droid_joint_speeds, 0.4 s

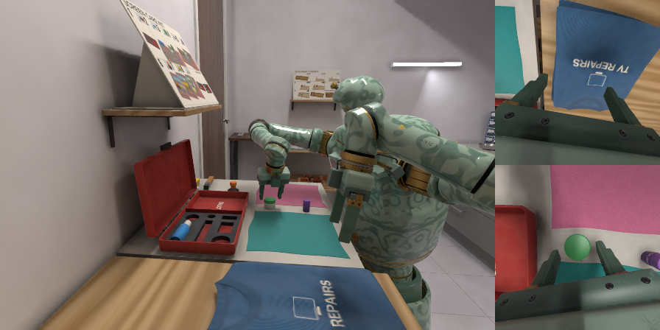R joints 120 31 -98 124 146 -130 54, 426 -164 54, -3 -35 -94, -100 10 0, 61. L joints 124 74 -77 127 148 -130 79, 450 324 167, 20 2 -98, 38 92 9, 96. Torso joints 154. Base. Camera 770 781 427, -25 -94 -24, -97 26 1

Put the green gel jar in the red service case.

[-0.14, 0.05, -0.04, 0.05, -0.19, 0.04, -0.01, 0.45, 0.00, 0.00, 0.00, 0.00, 0.00, 0.00, 0.00, 0.13, 0.000, 0.000, 0.000, 0.000]
